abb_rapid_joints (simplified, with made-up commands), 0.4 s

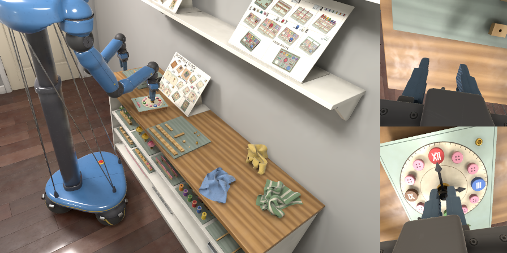R joints -37 21 78 0 -100 29, 468 79 864, 0 0 -100, 14 -99 0, 13. L joints 45 1 113 1 -110 -31, 336 473 904, 6 4 -100, 25 -97 -3, 44. Torso joints 729. Base. Camera 117 -1449 1862, 31 73 -61, 94 -32 10
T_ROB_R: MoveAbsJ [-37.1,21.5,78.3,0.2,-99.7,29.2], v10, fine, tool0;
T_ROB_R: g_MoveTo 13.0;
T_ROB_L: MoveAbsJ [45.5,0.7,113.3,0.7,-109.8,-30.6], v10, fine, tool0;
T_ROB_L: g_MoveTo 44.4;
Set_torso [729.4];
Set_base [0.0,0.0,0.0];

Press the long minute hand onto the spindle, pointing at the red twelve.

T_ROB_R: MoveAbsJ [-37.1,21.6,78.8,0.2,-100.4,29.2], v10, fine, tool0;
T_ROB_R: g_MoveTo 0.0;
Set_base [0.3,0.1,0.0];
